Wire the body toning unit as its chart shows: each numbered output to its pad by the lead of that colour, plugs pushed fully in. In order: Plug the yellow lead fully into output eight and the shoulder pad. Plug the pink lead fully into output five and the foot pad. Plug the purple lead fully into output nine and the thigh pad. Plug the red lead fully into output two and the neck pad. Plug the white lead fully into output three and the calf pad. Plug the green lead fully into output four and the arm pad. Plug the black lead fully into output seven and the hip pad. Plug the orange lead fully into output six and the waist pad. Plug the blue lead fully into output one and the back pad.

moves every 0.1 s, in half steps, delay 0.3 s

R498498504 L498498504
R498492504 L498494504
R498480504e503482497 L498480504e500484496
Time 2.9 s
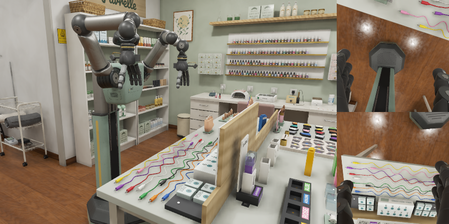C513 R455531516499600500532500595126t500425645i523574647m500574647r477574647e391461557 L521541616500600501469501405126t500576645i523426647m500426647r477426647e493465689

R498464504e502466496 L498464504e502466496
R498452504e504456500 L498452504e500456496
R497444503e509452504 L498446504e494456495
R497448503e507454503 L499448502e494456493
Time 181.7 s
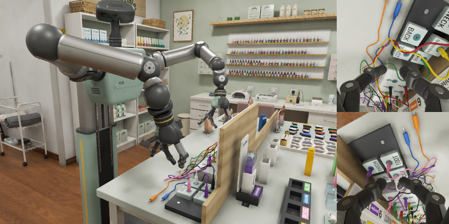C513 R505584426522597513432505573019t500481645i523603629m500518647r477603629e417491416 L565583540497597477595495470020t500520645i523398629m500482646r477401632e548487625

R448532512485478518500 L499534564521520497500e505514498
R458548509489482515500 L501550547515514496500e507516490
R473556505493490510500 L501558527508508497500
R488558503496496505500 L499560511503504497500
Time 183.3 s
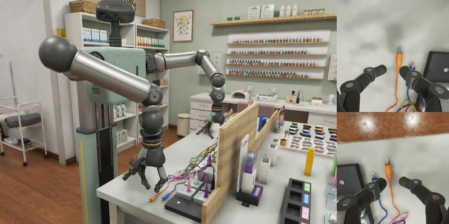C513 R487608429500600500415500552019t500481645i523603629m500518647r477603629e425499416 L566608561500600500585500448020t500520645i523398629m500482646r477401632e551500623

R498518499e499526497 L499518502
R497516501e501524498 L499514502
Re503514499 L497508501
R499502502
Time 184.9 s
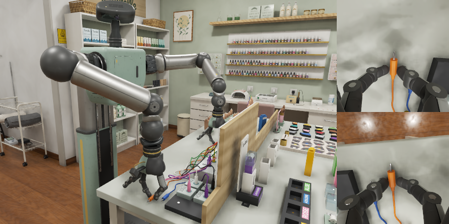C513 R487615428500600500415500552008t500485645i523603629m500512647r477603629e425505415 L567615561500600500585500448009t500514645i523398629m500488647r477401633e551503622

Rt500504498i500494505r500494505 Li500506505r500505504
Ri500494505r500494505 Li500506505r500507505
Rt500504499i500494504r500494504 Lt500496499
Ri500498501r500496503 Li500502501r500503502
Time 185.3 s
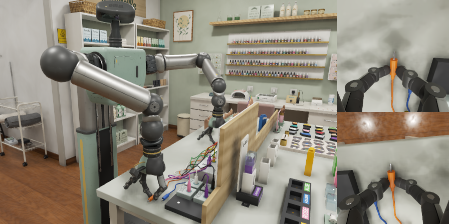C513 R487615428500600500415500552006t500486645i523597634m500510646r477598633e425505415 L567615561500600500585500448007t500513645i523403634m500489646r477404634e551503622

R497498503500502500500r500499501 L495498502500498500500i500499499m500506498r500503502
R481498513500508500500i500498501r500498501 L480498511500492500500
R461500522500514500500i500495503r500499500 L463498523500486500500e493518534
R444498531501522498500m500494498r500500499 L444498536500478500500
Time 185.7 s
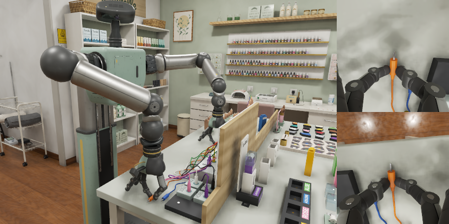C513 R487615428500600500415500552006t500486644i523591638m500510646r477592638e425505415 L567615561500600500585500448007t500513645i523408638m500489646r477410639e551503622

R433498540500526500500i500496502r500498501 L434498543500474500500
R428500542500528500500t500504499r500496502 L430498543500472500500
R431500541500528500500 L433498540500472500500
R431500541500528500500 L433500542500470500500
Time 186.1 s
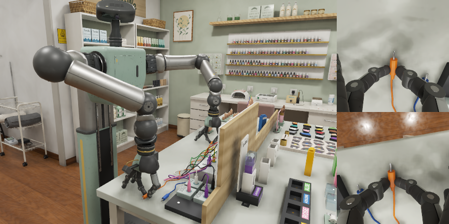C513 R478615434500600500422500563005t500486645i523588640m500510646r477591638e416506414 L558615567500600500591500459006t500513645i523410639m500489646r477412640e549507631

R433500540499528502500e465502499 L433500542502472501500e487508523
R436500539496524509500 L434500538511476501500
R443502538490520517500 L440500534521480498500
R455502532486516526500 L449502525529484498500e533488423
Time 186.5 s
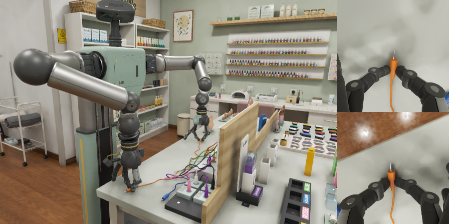C513 R463615443500600500437501578005t500487645i523586640m500509646r477587640e405508413 L544615576500600500598500480006t500513645i523410639m500489646r477412640e545508641

R466502526484510530500 L461500517533490500500e538486392
R472504522483508532500e622488521 L467502514536492499500e535492384
R476502520483506527500e616482529 L470502513531494499500e525496393
R483502512490504517500e573488523 L481502509520496500500e514496432
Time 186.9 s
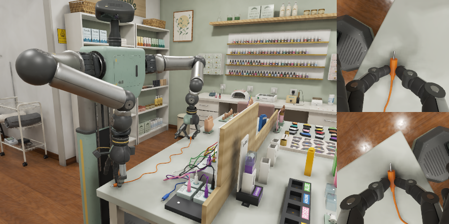C513 R453615450489599494448500586005t500487645i523586640m500510646r477587640e413508413 L533615582501599513600500493006t500513645i523410639m500489646r477412640e548508633

hold
hold
hold
hold
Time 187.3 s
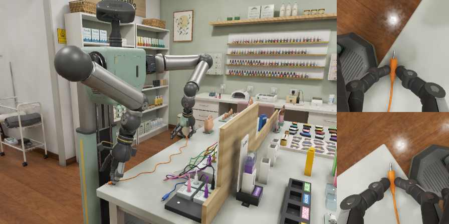C513 R448615453470594484452500588005t500487645i523586640m500509646r477587640e434505418 L528614585501594534600500498006t500513645i523410639m500489646r477412640e553506613

R500502500
hold
hold
hold
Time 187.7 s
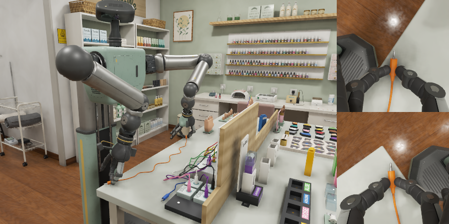C513 R448615453470594484452500588005t500487645i523586640m500510646r477587640e434505418 L527614585501594534600500498006t500513645i523410639m500489646r477412640e553506613

hold
R491502505499500502500 L491502505502500501500
R482502510498500504500 L482502510e500494485
R478502514498498504500 L476502513504500500500e504486477
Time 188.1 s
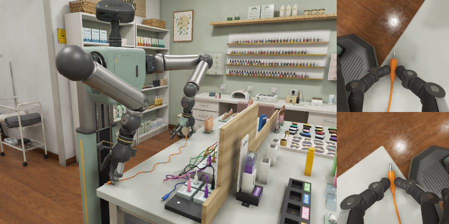C513 R448615453470594484452500588005t500487645i523586640m500510646r477587640e434505418 L527614585501594534600500498006t500513645i523410639m500489646r477412640e553506612

R481502513497498503500e524494509 L479502512505500498500e502494472
R488504512488500501500e553488524 L484504506507500490500e506502454
R494506508478502499500e579488538 L490506502508500482500e503500422
R497510507471502500500e602496556 L492510498513498477500e497498386
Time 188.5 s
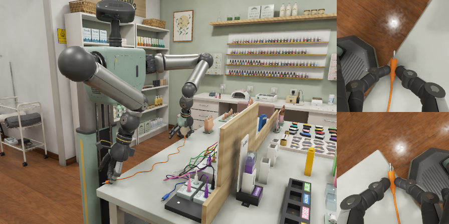C513 R444615455468593482452500588005t500487645i523586640m500509646r477587640e438505419 L524614587502593537600499498006t500513645i523410639m500489646r477412640e554504608

R498514505472502505500e611506570 L492514498517498477500e486508373
R499518506473504512500e606512581 L493518497522496481500e478516369
R500520504475506517500e596518584 L495520498526494486500e468518378
R500518504478506523500e580520580 L497520497529494494500e465518394
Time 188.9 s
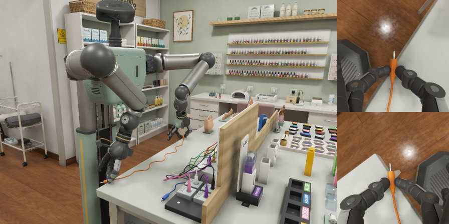C513 R444615456468589469453513587005t500486645i523586640m500509646r477587640e452503426 L523615587513589543599487498006t500513645i523410639m500489646r477412640e554503593

R501518503486508526500e562520572 L497520497531492499500e467518414
R501518503488510527500e551522567 L498520499530492503500e463522426
R501518503489508528500e538536557 L498520499530492503500e468534439
R499518502489508528500e527550543 L498520499529492504500
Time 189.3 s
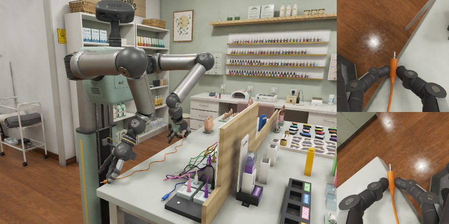C513 R444616456455575452453526584007t500485645i523586640m500509646r477587640e476505448 L523616587522575562597475497007t500513644i523410639m500489646r477412640e545506562

R498518504491508524500e515554529 L497520501524492505500
R497516503498506514500 L497518503514494504500
hold
hold
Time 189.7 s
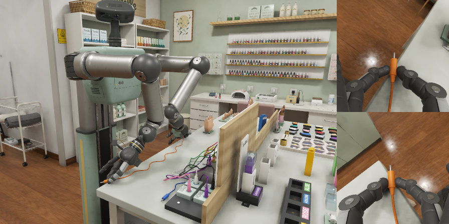C513 R445617456438558447453526584007t500485645i523586640m500510646r477587640e483513459 L523616586518558579596474497008t500514644i523410639m500489646r477412640e538512550

hold
hold
Rt500509497i500501500m500490496r500501500 Lt500493498m500509496
Rt500517493m500479489 Lt500485494i500496497m500521490
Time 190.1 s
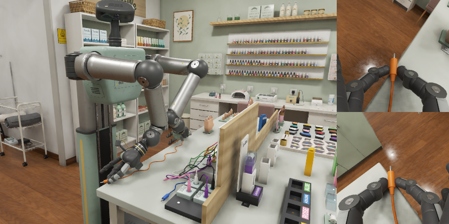C513 R445617456435555447453526584007t500484645i523586640m500510646r477587640e483514460 L523616586518554582596473497008t500514644i523410639m500489646r477412640e537514549

Rt500520491m500475486r500500501 Lt500477489i500497498m500532481r500501500
Ri500498501m500475486r500498501 Lt500474487i500499499m500535477r500503501
R497510503t500521491m500474485 L496512505r500504502
R498498504i500497502m500473484 L499498502t500475487i500502501r500507503
R502484501t500522490i500498501m500472484r500498501e500474496 L503480497i500504503r500507503
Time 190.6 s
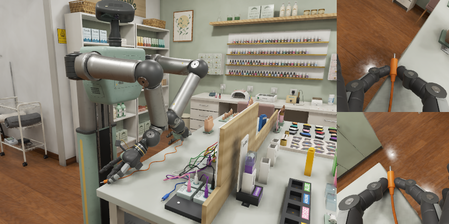C513 R445617456435555447453526584006t500485645i523588640m500508646r477588640e483514460 L523616586518554582596473497006t500514644i523409639m500490646r477413640e537514549

R515462491i500497501m500470483r500498501e499452497 L519456487496500505500i500506504r500506503e504440506
R532448488503500497500t500522489i500497501m500469481r500497502e498434504 L533442476491502505500e499414506
R547450497509498491500t500523489i500498501m500468480r500497502e499414513 L537446466480504506500i500501500e502400521
R559458510515496482500t500523488i500498501m500467479r500497502e491412509 L535458463471506506500e510406544
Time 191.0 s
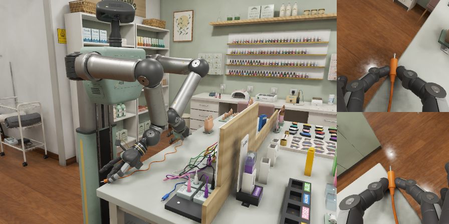C513 R445615456435556448453525585005t500486645i523585642m500509646r477585641e483509459 L524613585516556581597475497005t500513644i523411640m500490646r477420643e538507550

R564464518517496477500t500524488m500466478r500497501e480424491 L532466464467506509500i500500499e516420562
R564472523520496476500t500525487i500497501m500465476e472438480 L529470465467506509500i500503502e520432573
R563474522520496476500e471446478 L529470465465506508500i500505503r500501500e521446584
R561474521518496475500i500498501m500464476r500498501e469452477 L529470465465506508500i500506503e520454591
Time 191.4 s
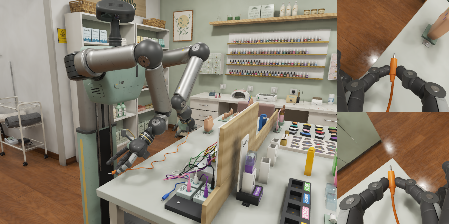C513 R457605456442565452454523586005t500486645i523582643m500509646r477582644e480491460 L532603578516569570598479498005t500513644i523414641m500490646r477422645e540487559

R563474522519496473500e465456475 L530470463465508508500i500502501e516456591
R560476523521496474500e465462475 L529470465465508508500e515474597
R561476521520496476500 L528470467466506507500i500501500e519492608
R561476521518496475500i500499501 L529472465466506507500e517506607
